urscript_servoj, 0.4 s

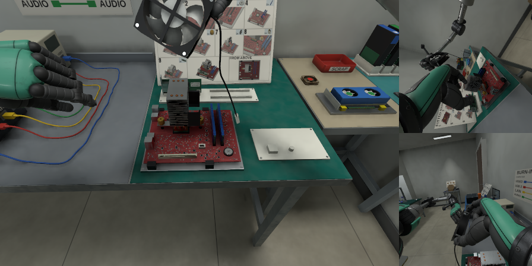R joints 101 30 -61 72 149 -78 -13, 494 7 352, -65 52 -56, 33 85 40, 52, tips 15 0 125, 15 88 126, 6 45 62, -10 43 56, -22 42 51. L joints 126 93 -101 126 138 -49 -85, 454 194 201, 53 -34 -78, 15 94 -31, 21, tips 15 -22 124, 15 -72 125, 6 -44 75, -10 -40 66, -21 -39 60. Torso joints 161. Base. Camera 191 -2 401, 70 -2 -72, -2 -100 1
servoj([1.7699, 0.5253, -1.0687, 1.2486, 2.6032, -1.3599, -0.2232]) # right
rq_move(118) # right
set_thumb([0.015, 0.000, 0.125]) # right
set_index([0.015, 0.088, 0.126]) # right
set_middle([0.006, 0.045, 0.062]) # right
set_ring([-0.010, 0.043, 0.056]) # right
set_little([-0.022, 0.042, 0.051]) # right
servoj([2.2064, 1.6148, -1.7694, 2.1977, 2.4108, -0.8493, -1.4821]) # left
rq_move(199) # left
set_thumb([0.015, -0.022, 0.124]) # left
set_index([0.015, -0.072, 0.125]) # left
set_middle([0.006, -0.044, 0.075]) # left
set_ring([-0.010, -0.040, 0.066]) # left
set_little([-0.021, -0.039, 0.060]) # left
set_torso([0.161])
set_base([0.000, 0.000, 0.0000])

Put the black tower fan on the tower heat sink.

servoj([1.6726, 0.3021, -0.9160, 1.1061, 2.5439, -1.4727, -0.3009]) # right
rq_move(159) # right
set_thumb([0.017, 0.037, 0.122]) # right
set_index([0.018, 0.053, 0.120]) # right
set_middle([0.006, 0.044, 0.063]) # right
set_ring([-0.011, 0.042, 0.056]) # right
servoj([2.1410, 1.3875, -1.8105, 2.0542, 2.6067, -1.0161, -2.1119]) # left
rq_move(200) # left
set_middle([0.006, -0.043, 0.075]) # left
set_ring([-0.010, -0.040, 0.067]) # left
set_torso([0.159])
set_base([0.000, 0.000, 0.0002])
